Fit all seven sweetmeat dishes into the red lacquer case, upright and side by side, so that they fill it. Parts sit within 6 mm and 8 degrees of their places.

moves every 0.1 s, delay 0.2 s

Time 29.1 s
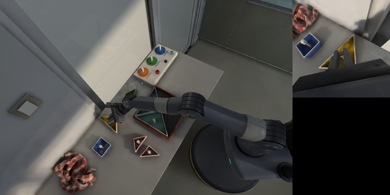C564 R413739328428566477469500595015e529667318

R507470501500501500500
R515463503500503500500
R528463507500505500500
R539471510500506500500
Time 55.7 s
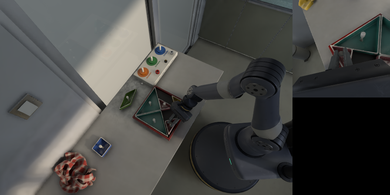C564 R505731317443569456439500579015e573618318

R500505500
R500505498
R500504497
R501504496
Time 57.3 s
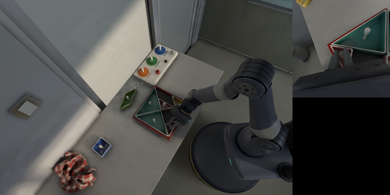C564 R505737315442569456439499579025e569621320

R500497500
R500491500
R497485499500501500511
R485481496500505500500
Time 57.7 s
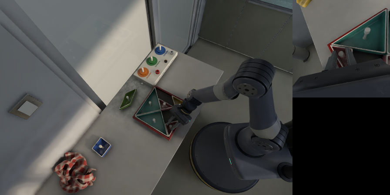C564 R505735315443569456439500579028e570620319

R470482492499508500500
R457489488499512500500
R451497486500515500500
R449500485500516501500
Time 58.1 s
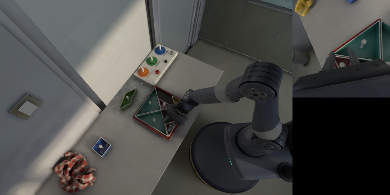C564 R493729312438569462448501585039e570618313

R448500485500516503500
R448500485501517503500
R448500485501517503500
R449500485501517504500
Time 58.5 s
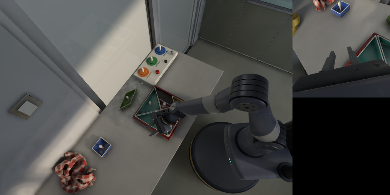C564 R470729305429567478470500595039e560622305

R449500485501517503500
R450499486501517502500
R450498486500516502500
R450499486500516501500
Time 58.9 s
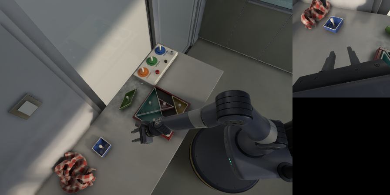C564 R448729299424564497495498600039e549630296

R448499486500516500500
R449499486500515499500
R453499487500513499500
R459500489499512500500
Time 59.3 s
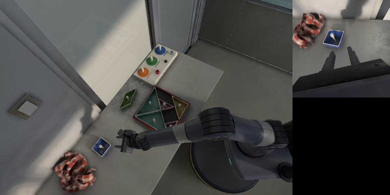C564 R425729293425564514518499598039e538642288

R467500492499509500500
R478499495500506500500
R488499497500504500500
R495499499
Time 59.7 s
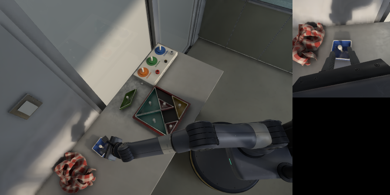C564 R410729289428565524531500595039e530657283

hold
hold
hold
hold
hold
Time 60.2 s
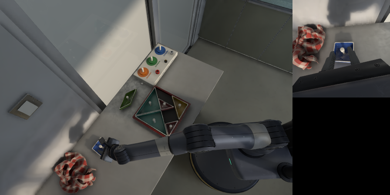C564 R409729289428565525533500594039e529659282

R502499501
hold
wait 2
R496504502
R490511503
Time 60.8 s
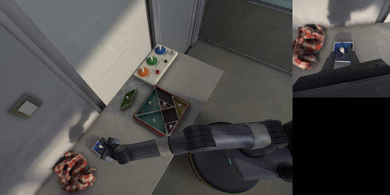C564 R409729289428565525533500594039e529658282

R487517504
R487518504
R491515504
R495509503500500501462
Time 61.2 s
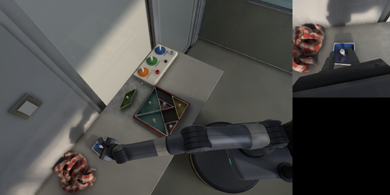C564 R405734290429565525533500594039e525668283

R498503502
R499502501
hold
hold
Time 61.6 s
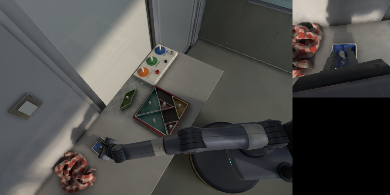C564 R402738291428565525533500594024e524672283

hold
hold
hold
R501491501
R502482501
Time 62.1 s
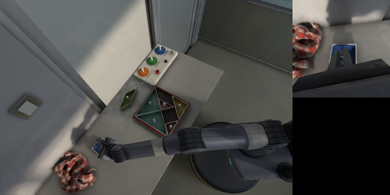C564 R402738291428565525533500594015e523672283

R507469503500501500500
R514463507500503500500
R526463514500506500500
R538472520500509499500
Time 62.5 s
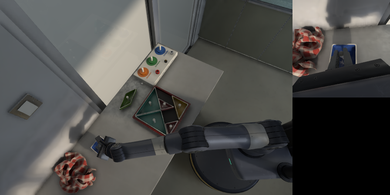C564 R405727292429565526535500594015e527663284

R545482523500511499500
R547490523500511499500
R549496523500510499500
R551498523500510500500
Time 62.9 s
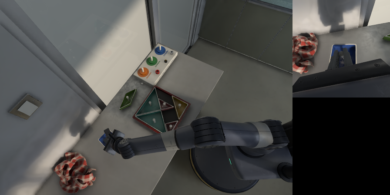C564 R423719301434566536548500588015e537644285

R550499523500510500500
R549499522500511500500
R550499523500511500500
R550499523501510500500
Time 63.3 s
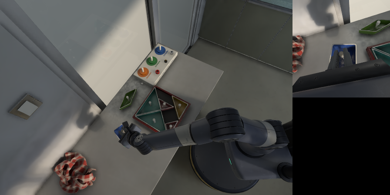C564 R444719310440566545560500580015e548631287

R550500524501510500500
R550500524500511500500
R550499523500511500500
R550499523500511499500
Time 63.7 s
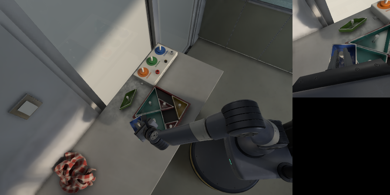C564 R466719320447566554572500570015e558623290

R550499523500510499500
R550499522500510500500
R550500522500511500500
R548502523501510501500
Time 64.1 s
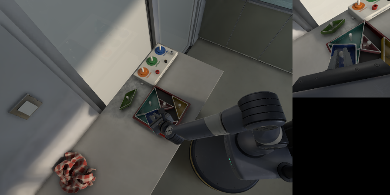C564 R491719330458566562583500556015e568616292

R538510519501508501500
R527518513500507500500
R514518507
R505513502
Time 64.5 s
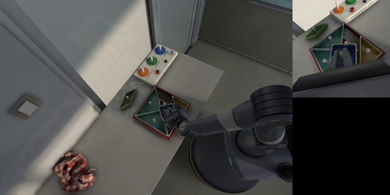C564 R505724336464566566588500547015e571615294

hold
hold
R500499500
hold
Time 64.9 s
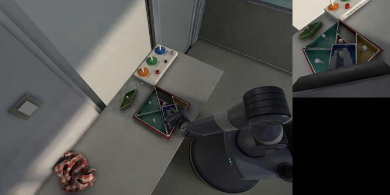C564 R506727337465566567589500546015e569616294

hold
hold
hold
R500500500
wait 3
R501499499
R501500497
R501501497
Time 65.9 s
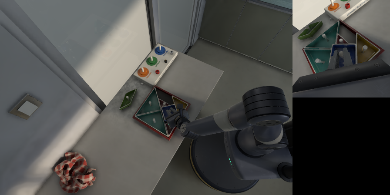C564 R506727336465566567589500547015e568616294

R501504499499500500500
R500505500
R500505500
R500505500
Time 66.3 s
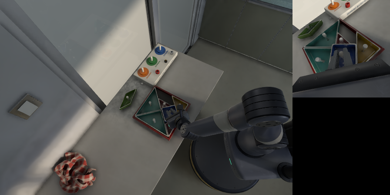C564 R506729336465566566589500546015e567617294

R501505500
R501505500
R501505500
R500505500
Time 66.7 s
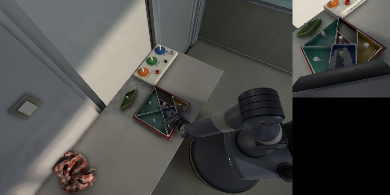C564 R506731336465566566589500546015e565618294

R501505500
R501505500
R501505500
R500504500
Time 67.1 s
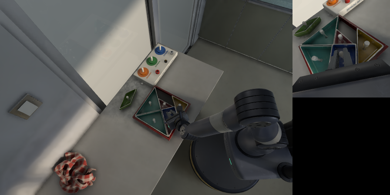C564 R506734336465566566589500546015e563619294

R500504500
R500504500
R501504500
R501503501
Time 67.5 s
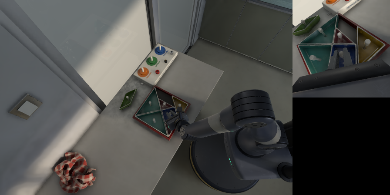C564 R505736335465566566589500546015e560621294

hold
R501500500
hold
hold
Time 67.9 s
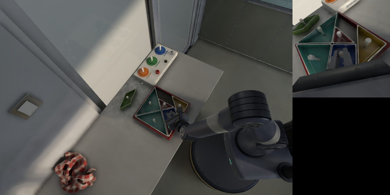C564 R506737336465566566589500546015e560621295

hold
R500500500500500500512
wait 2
R501499501
R501496501
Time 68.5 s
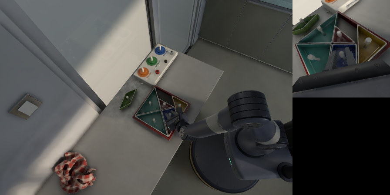C564 R505737335465566566589500546027e559621295

R501491500
R496486502500500500512
R486481506
R475482511500501500500
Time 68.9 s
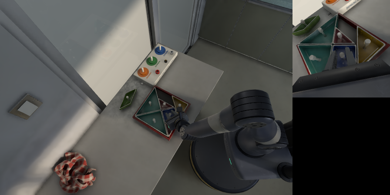C564 R505734336465566566589500547030e562620295

R465491514500502500500
R459498516500502500500
R457500518500502500500
R457500518501502500500
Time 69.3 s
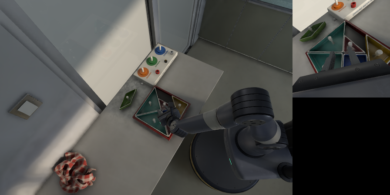C564 R490729342467566567589500545039e559622297

R457500517501502500500
R456500517
R457500518500501501500
R457500517500502501500
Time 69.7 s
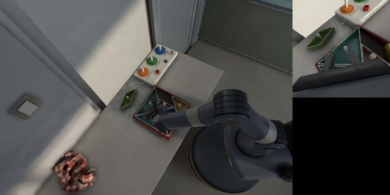C564 R471729350469566568591499542039e548631301

R457499517
R459499517501501500500
R464499515501501501500
R470500511500501501500
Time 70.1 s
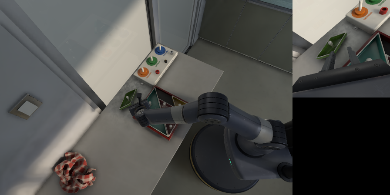C564 R453729358471566569592499540039e538643305

R479499508
R488499505
hold
hold
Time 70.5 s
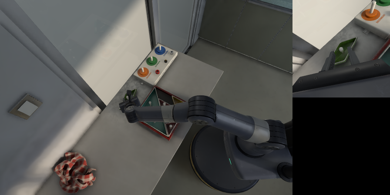C564 R443730362471566570592500539039e533652307

hold
hold
R498504505
R496511509
R495517512
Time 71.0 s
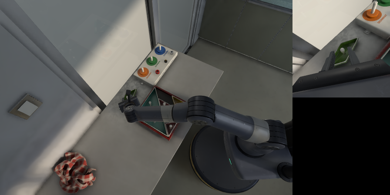C564 R442730362471565570592500539039e532653307

R495517512
R497514509
R499510505501500500461
R500504503
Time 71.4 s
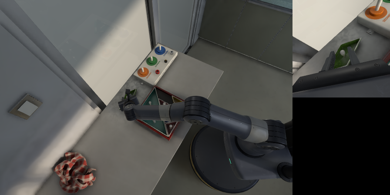C564 R440737367471566570592500539039e530660310

R500502501
hold
hold
hold
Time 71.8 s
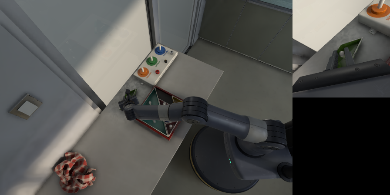C564 R439739368471565570592499539016e529661310

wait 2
R501492500
R502482500
R507468500500496501500
R514462501500492500500
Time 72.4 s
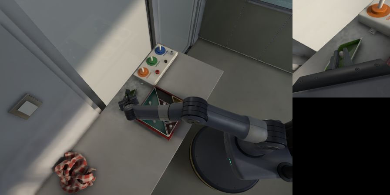C564 R439737368471565570592499539015e530659310

R522464501500487500500
R527474500500483500500
R531484499500482500500
R531491499500482500500
